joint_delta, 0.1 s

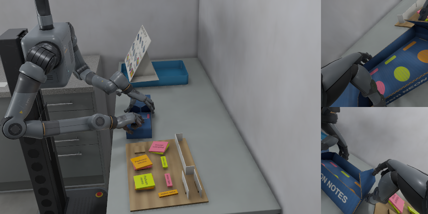R joints -32 28 -26 120 -21 -9 42, 431 -152 73, 50 30 -82, 81 18 56, 39, tips 17 9 124, 27 84 125, 6 44 75, -13 40 67. L joints 5 27 -52 115 -10 -75 57, 450 56 41, -1 0 -100, -100 6 1, 96, tips 16 32 110, 31 -120 115, 6 -118 118, -19 -120 113. Torso joints 770. Base. Camera 454 -1511 909, 6 88 -47, 100 -9 -3

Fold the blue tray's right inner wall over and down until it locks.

R581668448496574521526486t500510500i499488500m500500500r500500500 L498501498495494508504500t501496503i500502501m500501500r500500500 B500500500
